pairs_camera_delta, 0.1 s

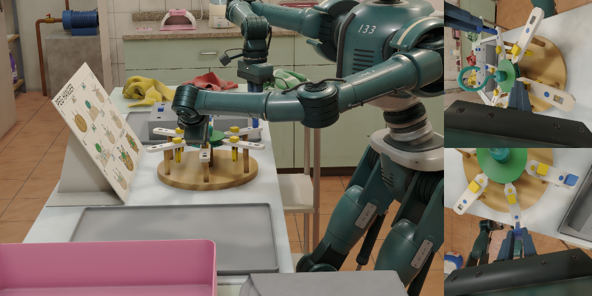R 89 -113 1996, 1 95 31, -49 -26 83, 17. L -42 -28 1855, 18 37 91, -10 93 -36, 0. Base. Camera 697, -3 -95 -32

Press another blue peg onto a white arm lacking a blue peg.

R: position x=+0 y=+0 z=+0 rotation rx=+0.1 ry=+0.0 rz=-0.2 grip=-17 | L: position x=+0 y=+0 z=+0 grip=+1 | base forward=+0 left=+0 turn_left=+0.0
